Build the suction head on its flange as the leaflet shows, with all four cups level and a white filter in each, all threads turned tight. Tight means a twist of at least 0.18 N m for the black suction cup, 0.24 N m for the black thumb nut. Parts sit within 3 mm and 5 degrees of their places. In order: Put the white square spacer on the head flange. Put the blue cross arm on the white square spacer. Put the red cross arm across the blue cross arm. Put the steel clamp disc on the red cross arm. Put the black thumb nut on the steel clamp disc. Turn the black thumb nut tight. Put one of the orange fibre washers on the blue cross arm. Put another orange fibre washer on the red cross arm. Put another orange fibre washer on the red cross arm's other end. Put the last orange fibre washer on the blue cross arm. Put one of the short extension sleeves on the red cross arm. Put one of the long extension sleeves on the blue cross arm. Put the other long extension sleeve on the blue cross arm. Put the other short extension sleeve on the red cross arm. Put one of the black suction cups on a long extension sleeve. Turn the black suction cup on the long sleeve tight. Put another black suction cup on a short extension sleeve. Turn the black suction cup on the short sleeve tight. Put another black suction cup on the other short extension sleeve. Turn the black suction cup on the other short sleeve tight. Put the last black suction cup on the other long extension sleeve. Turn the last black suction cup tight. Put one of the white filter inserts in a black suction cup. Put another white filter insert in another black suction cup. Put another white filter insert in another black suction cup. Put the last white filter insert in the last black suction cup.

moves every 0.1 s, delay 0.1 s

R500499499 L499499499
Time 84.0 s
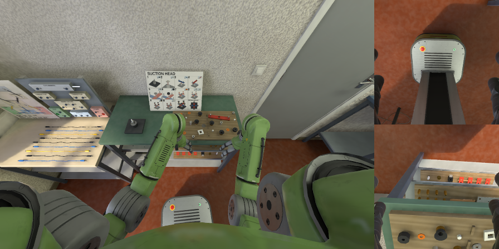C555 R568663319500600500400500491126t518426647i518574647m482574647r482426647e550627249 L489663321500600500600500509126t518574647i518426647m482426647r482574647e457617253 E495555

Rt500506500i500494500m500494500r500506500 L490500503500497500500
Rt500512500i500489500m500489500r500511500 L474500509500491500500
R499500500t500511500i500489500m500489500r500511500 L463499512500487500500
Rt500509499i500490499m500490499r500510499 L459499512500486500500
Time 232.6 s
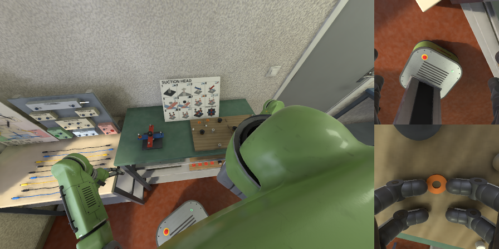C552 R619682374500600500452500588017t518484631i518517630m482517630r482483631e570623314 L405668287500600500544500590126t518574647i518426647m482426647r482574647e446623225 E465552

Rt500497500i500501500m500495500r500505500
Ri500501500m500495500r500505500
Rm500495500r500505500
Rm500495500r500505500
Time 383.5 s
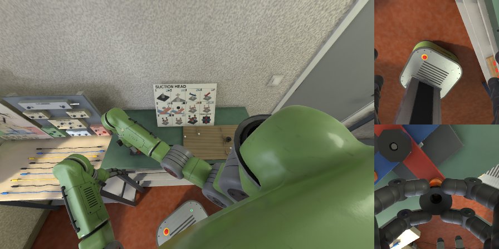C552 R428661334500600500575500434010t519486630i518512631m482511631r482487630e494613295 L405669287500600500544500590126t518574647i518426647m482426647r482574647e447626225 E465552

R501498500500558500500
R501498500500558500500
R502498500500558500500
R502498500500558500500
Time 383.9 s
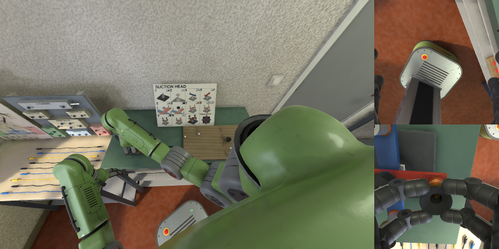C552 R428661334500600500502500400010t519486630i518512631m482511630r482487630e493617296 L405669287500600500544500590126t518574647i518426647m482426647r482574647e447626225 E465552

R502499500500558500500
R502498500500558500500
R502498499500558501500e498503502
R502498499500557501500
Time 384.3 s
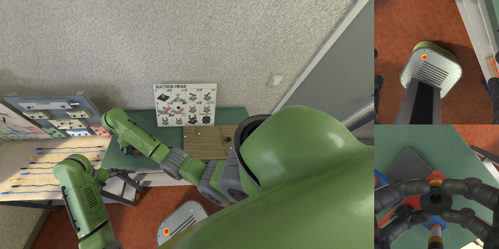C552 R428661334500600500427501431010t519487630i518513631m482511630r482487630e492620296 L406669287500600500544500590126t518574647i518426647m482426647r482574647e448626225 E465552

R502498499500557501500
R502499499500558500500
R502498499500558500500
R502498499500558501500
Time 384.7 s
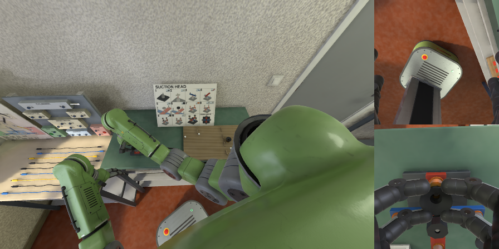C552 R428661334500600500400500507010t519487630i518512631m482511630r482487630e491623296 L406670287500600500544500590126t518574647i518426647m482426647r482574647e448626224 E465552

R502498499500558501500
R502498499500556500500
R502498499500548500500
R501498499500537501500
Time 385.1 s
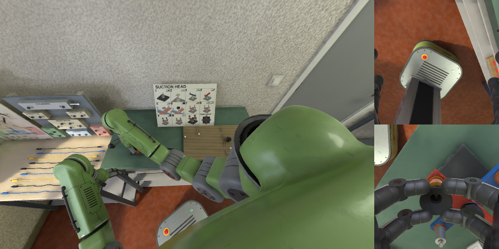C552 R428661334500600500437500578010t519487630i518512631m482511630r482487630e491625297 L406670287500600500544500590126t518574647i518426647m482426647r482574647e448626224 E465552

R501498499500521501500
hold
R501498498500501500500t499502500i500492496m500494497r500507497
hold
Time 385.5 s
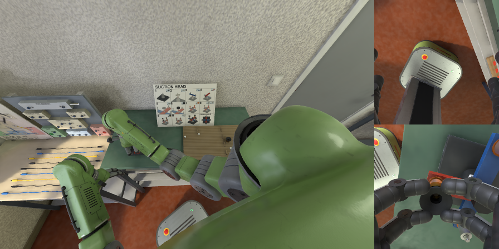C552 R428661334500600500468500595010t519487630i518512631m482511630r482487630e490626297 L405670287500600500544500590126t518574647i518426647m482426647r482574647e447626224 E465552

Rr500508496
Rt500502499i500494497m500494497r500506497
R501499499500498500500t500501499i500498499m500498499r500502499
R501499499500497500500t500499500i500501500m500501500r500499500
R501499499500497500500m500501500r500499500
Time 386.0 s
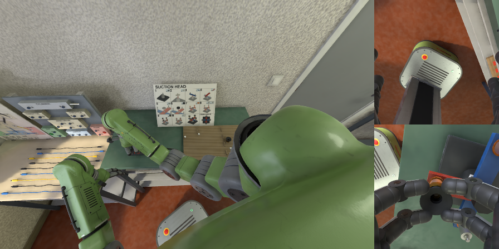C552 R428661334500600500467500594011t518486631i518513631m482512631r482487631e490626297 L405670287500600500544500590126t518574647i518426647m482426647r482574647e447626224 E465552

R501499499500497500500t500498500i500501500m500502500r500499500
R501499499500495500500t500497500i500502500m500502500r500498500
R501499499500490500500t500494499i500506499m500507499r500494499
R501499499501473500500t500493500i500507499m500509499r500493499
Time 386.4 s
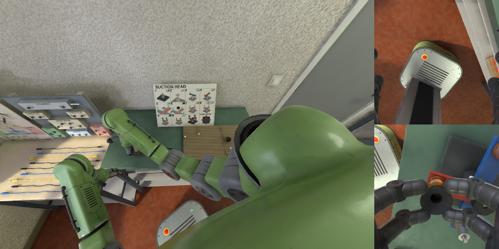C552 R428661334500600500462500593016t518484631i518516632m482514631r482485631e490626297 L405670287500600500544500590126t518574647i518426647m482426647r482574647e447626225 E465552

R501499499501455500500t500496500i500506499m500509499r500493499
R502499499500446500500t500499500i500502500m500504500r500498500
R502499500500445500500t500501500m500499500
R502500500500445500500i500499500
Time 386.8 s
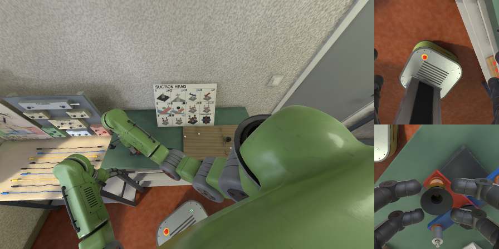C552 R428661334500600500419500559028t518478630i518522631m482523630r482478630e491625297 L405670287500600500544500590126t518574647i518426647m482426647r482574647e447626225 E465552

R501499500500444500500
R501499499500444500500
R501499499500445500500
R501500499500445500500
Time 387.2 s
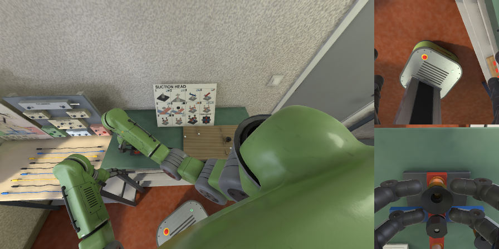C552 R428661334500600500401500484027t518479630i518521631m482521630r482479630e491622296 L405670287500600500544500590126t518574647i518426647m482426647r482574647e447626225 E465552

R501499500500445500500
R501499500500444500500
R501499500500444500500
R501499499500444500500
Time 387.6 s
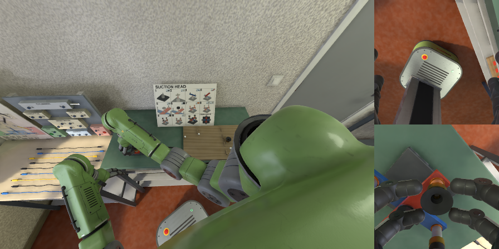C552 R428661334500600500442500418027t518479630i518521631m482521630r482479630e492619296 L405670287500600500544500590126t518574647i518426647m482426647r482574647e447626225 E465552

R502500499500445500500
R501499499501445500500
R501499499500444500500
R501499499500444500500
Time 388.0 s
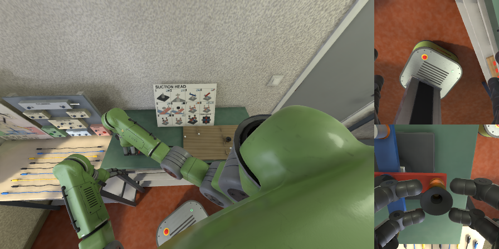C552 R428661334500600500518500402027t518479630i518521631m482521630r482479630e493616296 L405670287500600500544500590126t518574647i518426647m482426647r482574647e447626225 E465552

R501499500500445500500
R501499500500445500500
R501499499500445501500
R502499499500445501500
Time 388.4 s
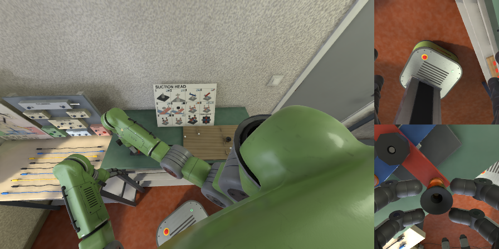C552 R428661334501600500583499445027t518479630i518521631m482521630r482479630e493613295 L405670287500600500544500590126t518574647i518426647m482426647r482574647e447626225 E465552

R502499499500444500500
R501500500500444500500
R500500500500445500500
R501499500500445500500
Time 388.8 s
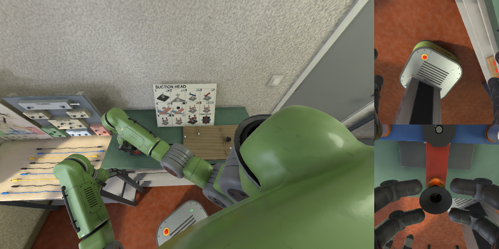C552 R428661334500600500598500521027t518479630i518521631m482521630r482479630e494609295 L405670287500600500544500590126t518574647i518426647m482426647r482574647e447626225 E465552

R501499499500444501500
R501499499500444501500
R502499500500448500500
R502499500500467500500
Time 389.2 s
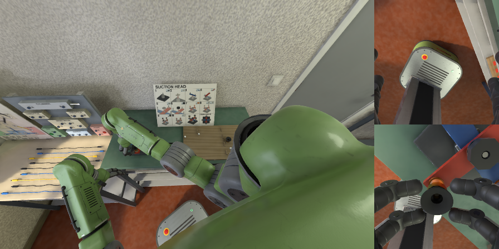C552 R428661334500600500553500585027t518479630i518521631m482521630r482479630e494606295 L405670287500600500544500590126t518574647i518426647m482426647r482574647e447626225 E465552

hold
hold
R501499499500500500500
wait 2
R501500499500501500500t500502500i500497500m500498500r500502500
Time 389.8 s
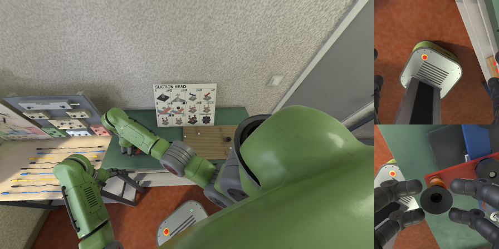C552 R428661334500600500526500597027t518479630i518521631m482521630r482479630e495604295 L405670287500600500544500590126t518574647i518426647m482426647r482574647e447626225 E465552

R501500499500503500500t500504500i500495500m500495500r500505500
Rt500504500i500495500
R501499500500503500500t500504500i500495500m500495500r500505500
R501499500500503500500i500495500m500495500r500505500
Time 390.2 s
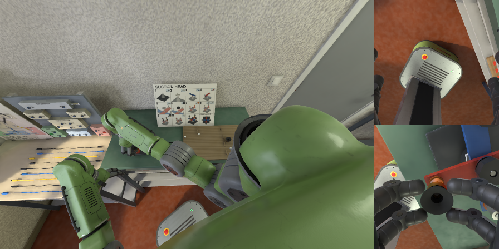C552 R428661334500600500528500596019t518482630i518517631m482517630r482482630e494604295 L405670287500600500544500590126t518574647i518426647m482426647r482574647e447626225 E465552

R501499499501507500500t500503500i500500499m500495500
R501499499501525501500t500499500i500499499m500499500r500501500
R501499499500544501500t500501499i500495498m500497498r500503498
R501499500500555500500t500503497i500491496m500493496r500506496
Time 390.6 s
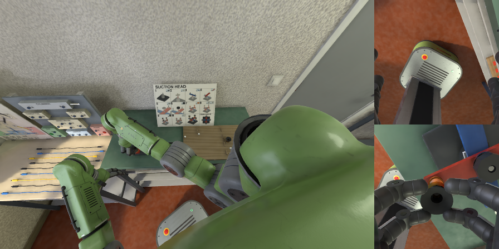C552 R428661334500600500543500590016t518484631i518516631m482514631r482486631e495605294 L405670287500600500544500590126t518574647i518426647m482426647r482574647e447626225 E465552

R501499499500558500500t500505497i500490496m500491495r500508496
R500499499500558500500i500492496
R500498499500557500500m500493496
R500498499500557500500
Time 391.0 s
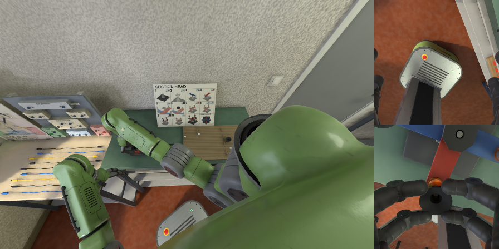C552 R428661334500600500595500531012t518484630i518513630m482513630r482487629e494610295 L405670287500600500544500590126t518574647i518426647m482426647r482574647e447626225 E465552

R500498499500558500500
R501498500500558500500
R501498500501558500500
R501498500501558500500
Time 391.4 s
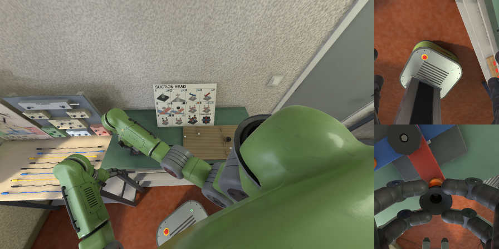C552 R428661334500600500587500451012t518485630i518513630m482512630r482487630e493614295 L405670287500600500544500590126t518574647i518426647m482426647r482574647e447626225 E465552

R501498500500558500500
R501499500500558500500
R501499500500558500500
R502498500500558500500
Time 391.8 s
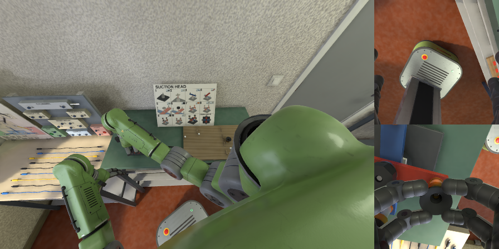C552 R428661334500600500522500402012t518485630i518513630m482513630r482487630e493617295 L405670287500600500544500590126t518574647i518426647m482426647r482574647e447626225 E465552

R502498500500558501500
R502499499500557501500
R502498499500557500500
R502498499499558500500
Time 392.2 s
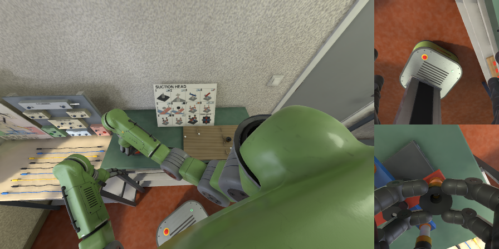C552 R428661334500600501443500418012t518485630i518513630m482513630r482487630e492621296 L406670287500600500544500590126t518574647i518426647m482426647r482574647e448626225 E465552

R502499499500558500500
R502499499500558501500
R502498499500558501500
R502498499500557500500
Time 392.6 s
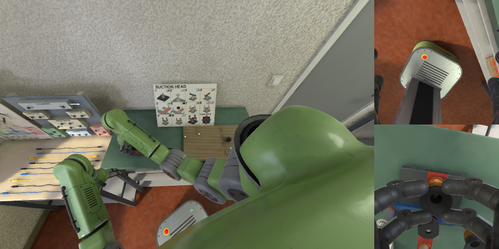C552 R428661334500600500401500487012t518485630i518513630m482513630r482487630e491624296 L406670287500600500544500590126t518574647i518426647m482426647r482574647e448626224 E465552

R502499498500558500500
R501499498500558500500
R501498498500556501500
R501498498500547501500
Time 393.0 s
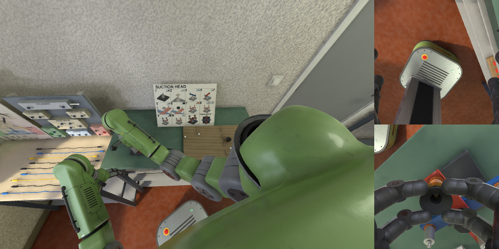C552 R428661334500600500423500564012t518485630i518513630m482513630r482487630e490626297 L405670287500600500544500590126t518574647i518426647m482426647r482574647e448626224 E465552

R501498498500536500500
R501498498500521500500
hold
hold
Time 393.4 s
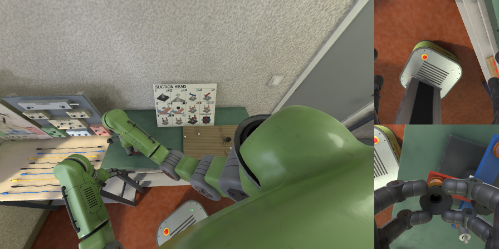C552 R428661334500600500467500594012t518485630i518513630m482513630r482487630e490626297 L405670287500600500544500590126t518574647i518426647m482426647r482574647e447626224 E465552

hold
R501498498500498500500t500502499i500497498m500496498r500503498
R501498498500497500500t500499500i500499500m500499500r500501500
R501498498500497500500i500501500m500501500r500499500
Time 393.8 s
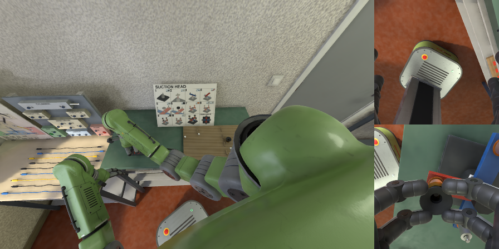C552 R428661334500600500467500594013t518485630i518514630m482513630r482487630e490627297 L405670287500600500544500590126t518574647i518426647m482426647r482574647e447626224 E465552

R501499498500496500500t500498500i500501500m500501500r500498500
R501499499500494500500t500498499i500502499m500502499
R501499499500490500500t500497500i500502499m500502499r500497500
R501499499500473500500t500496501i500505500m500506500r500494500
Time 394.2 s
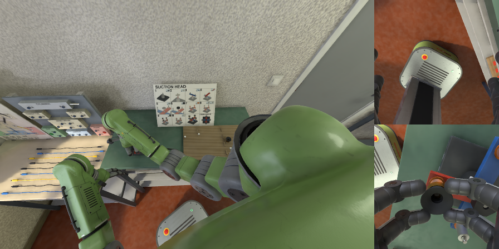C552 R428661334500600500460500592018t518482629i518516630m482515630r482485630e490626297 L405670287500600500544500590126t518574647i518426647m482426647r482574647e447626225 E465552

R501499499500455500500i500506500m500507500
R501500499500447500500i500504500
R501500500500445500500i500501500m500502500
R501499500500444500500
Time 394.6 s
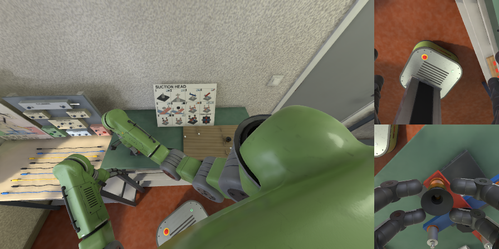C552 R428661334500600500414500552027t518479631i518522630m482522630r482479630e491625297 L405670287500600500544500590126t518574647i518426647m482426647r482574647e447626225 E465552

R502499500500444500500
R501499500500445500500
R501499499500445500500
R501499499500445500500
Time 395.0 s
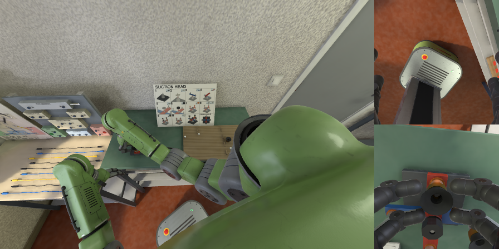C552 R428661334500600500403500475027t518478631i518521630m482522630r482479630e491622296 L405670287500600500544500590126t518574647i518426647m482426647r482574647e447626225 E465552

R502499499500444500500
R501499500500445500500
R501499500500445500500
R501499500500444501500
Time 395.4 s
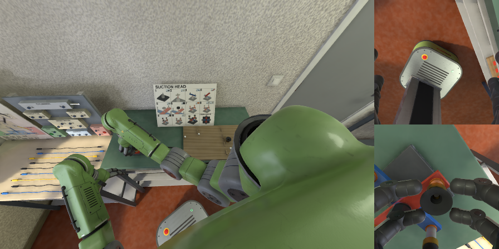C552 R428661334500600500451500413027t518478631i518521630m482522630r482479630e492620296 L405670287500600500544500590126t518574647i518426647m482426647r482574647e447626225 E465552

R501499499500444500500
R501499499500445500500
R501499499500445500500
R502500500500445500500
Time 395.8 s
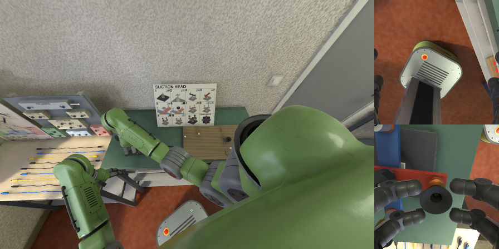C552 R428661334500600500528500404027t518478631i518521630m482522630r482479630e492616296 L405670287500600500544500590126t518574647i518426647m482426647r482574647e447626225 E465552

R501499500500444501500
R501499499500444501500
R501499499500445500500
R501499499501445500500
